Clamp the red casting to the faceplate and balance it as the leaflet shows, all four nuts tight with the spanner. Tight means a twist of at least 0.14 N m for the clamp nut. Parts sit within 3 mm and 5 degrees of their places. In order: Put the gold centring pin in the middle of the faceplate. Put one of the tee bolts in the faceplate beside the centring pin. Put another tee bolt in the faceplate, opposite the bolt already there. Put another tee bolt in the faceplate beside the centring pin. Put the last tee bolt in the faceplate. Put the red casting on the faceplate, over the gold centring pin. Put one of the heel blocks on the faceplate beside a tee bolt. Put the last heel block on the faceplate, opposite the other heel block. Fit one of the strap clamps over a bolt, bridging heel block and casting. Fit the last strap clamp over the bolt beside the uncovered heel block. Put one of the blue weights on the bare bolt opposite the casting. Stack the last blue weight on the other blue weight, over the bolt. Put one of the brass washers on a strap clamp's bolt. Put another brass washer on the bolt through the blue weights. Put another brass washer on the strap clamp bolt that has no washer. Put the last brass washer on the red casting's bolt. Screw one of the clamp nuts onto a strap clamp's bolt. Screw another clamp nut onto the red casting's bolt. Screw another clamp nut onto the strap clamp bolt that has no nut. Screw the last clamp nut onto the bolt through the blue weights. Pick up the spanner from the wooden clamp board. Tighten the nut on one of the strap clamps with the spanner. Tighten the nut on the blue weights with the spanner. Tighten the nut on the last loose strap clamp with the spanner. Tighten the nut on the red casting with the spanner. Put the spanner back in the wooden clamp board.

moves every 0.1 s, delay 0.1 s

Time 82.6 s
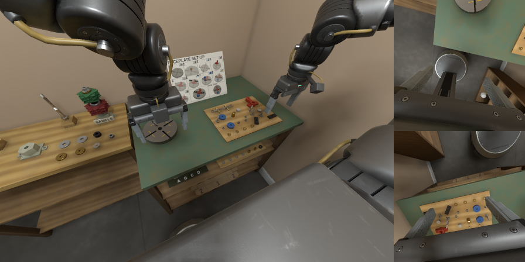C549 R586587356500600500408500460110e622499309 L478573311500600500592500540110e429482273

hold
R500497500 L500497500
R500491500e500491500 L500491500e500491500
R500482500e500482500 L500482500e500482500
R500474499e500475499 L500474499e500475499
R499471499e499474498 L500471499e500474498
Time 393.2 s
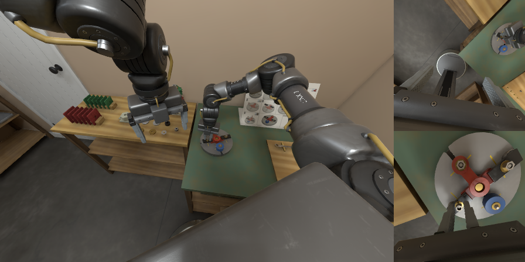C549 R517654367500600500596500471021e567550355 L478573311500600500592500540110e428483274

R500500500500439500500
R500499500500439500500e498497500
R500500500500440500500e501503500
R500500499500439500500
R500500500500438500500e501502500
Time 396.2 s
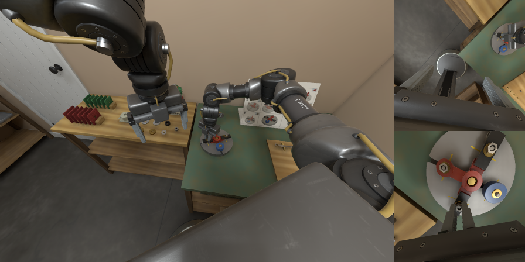C549 R517653367500600500572500431012e571561354 L478573311500600500592500540110e428483274

R500500500500562500500
R500500500500561500500e500499500
R500500500500561500500
R500499499500562500500e497497501
R500500499500557500500e500499500
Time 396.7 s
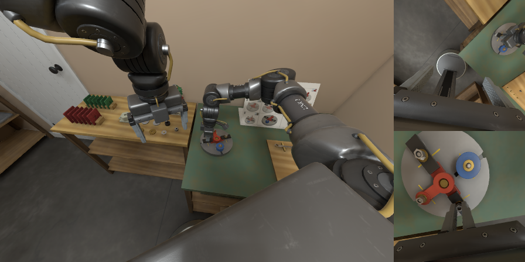C549 R517654367500600500477500403012e571561354 L478573311500600500592500540110e428483274

R500499499499538500500
R500500499499517500500
hold
hold
hold
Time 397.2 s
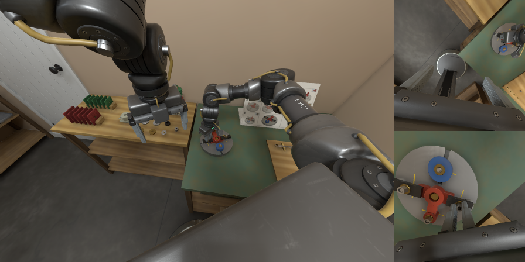C549 R517654367500600500429500429012e571561354 L478573311500600500592500540110e428483274

R500499500500500500510
R500499500500500500509
hold
hold
R500500500500487500500
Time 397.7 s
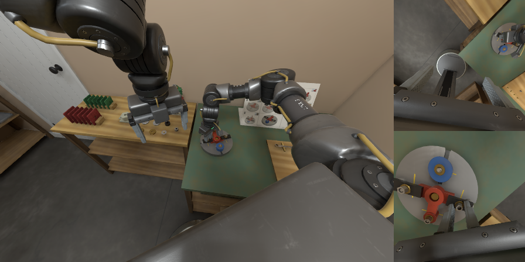C549 R517654367500600500429500429022e571561354 L478573311500600500592500540110e428483274

R499500500500465500500e497492501
R499500499500447500500
R500500500500440500500
R500500500500440500500
R500500500500439500500e496489501
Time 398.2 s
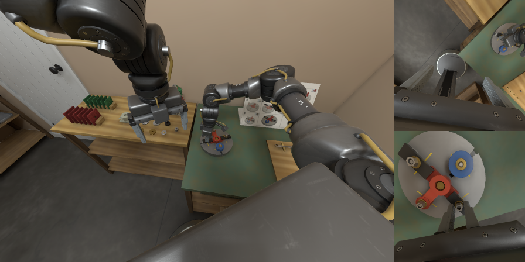C549 R517654367500600500472500404021e570558354 L478573311500600500592500540110e428483274

R500499499500438500500
R500499499500439500500
R500499500500438500500e494487501
R500500500500440500500
R500500500500440500500
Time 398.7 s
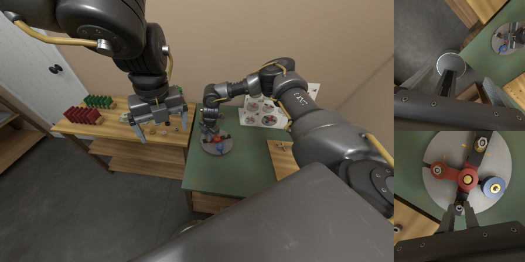C549 R517654367500600500577500436021e568552355 L478573311500600500592500540110e428483274

R500500499500439500500
R500499500500438500500
R500500500500438500500
R500500500500439500500e497496500
R500500500500439500500e501502500
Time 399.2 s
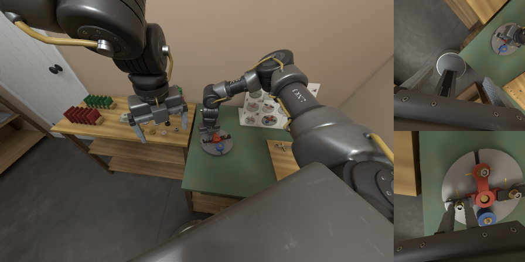C549 R517654367500600500594500534021e565548355 L478573311500600500592500540110e428483274

R500500500500439500500
R500500500500438500500e501502500
R500499500500438500500
R500500499500439500500e501501500
R500499500500452500500e502501500
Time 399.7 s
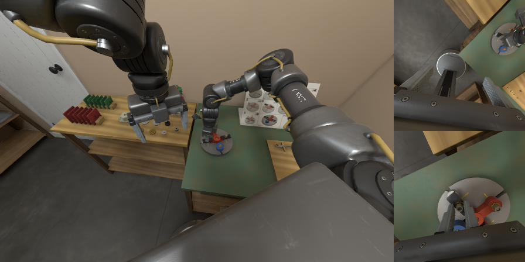C549 R517654367500600500518500598021e565548355 L478573311500600500592500540110e428483274

R500500500499474500500
R500500500
hold
R500500500500500500479
hold
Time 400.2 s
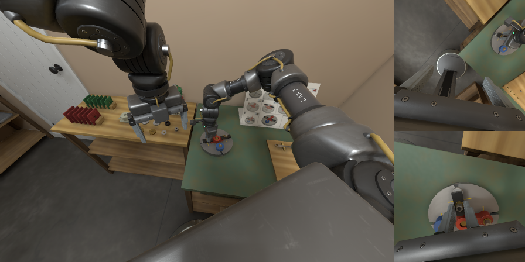C549 R517654367500600500474500597021e565548355 L478573311500600500592500540110e428483274

hold
hold
hold
hold
R500500500500513500500
R500500500501535500500
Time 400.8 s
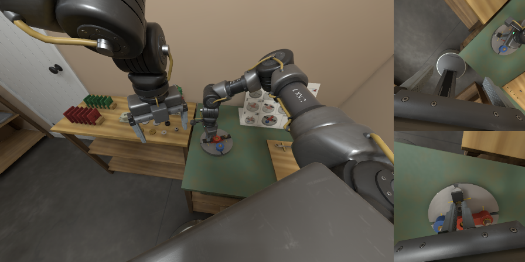C549 R517654367500600500474500596012e565548355 L478573311500600500592500540110e428483274

R500500499500553500500
R500500499500560500500
R500500499500561500500
R500500499500560500500
R500500499500561500500
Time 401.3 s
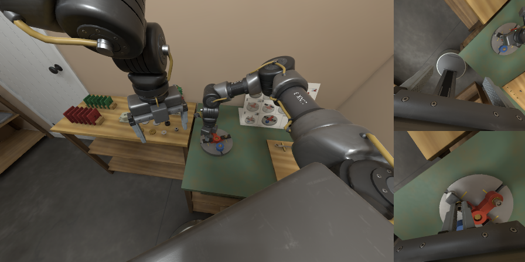C549 R517654367500600500552500585012e568553355 L478573311500600500592500540110e428483274

R500500499500561500500e504509499
R500500499500561500500
R500500499500561500500
R500500499499561500500
R500500500499562500500e502508499
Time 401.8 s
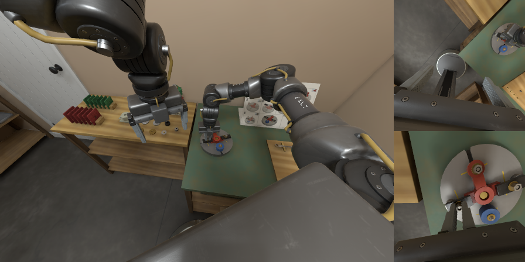C549 R517654367500600501600500498012e570558354 L478573311500600500592500540110e428483274

R500500500500562500500
R500500499500561500500e500501500
R500500499500562500500
R499500500499562500500e500497500
R500500500499561500500e497498501
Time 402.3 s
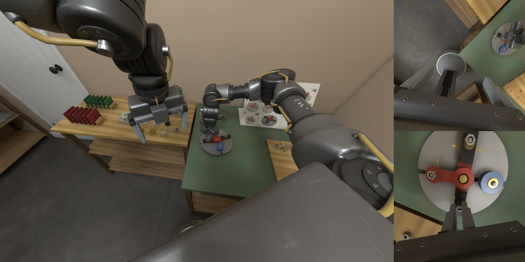C549 R517654367500600500548500412012e571561354 L478573311500600500592500540110e428483274

R500500500500561500500
R500500499500561500500e501498500
R500500500500561500500
R500500500500549500500e500499500
R500500500500527500500
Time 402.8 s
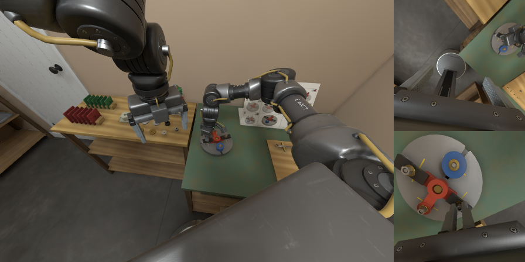C549 R517654367500600500449500414012e571560354 L478573311500600500592500540110e428483274

R500500500500509500500
hold
hold
R500500500500500500510
R500500500500500500509
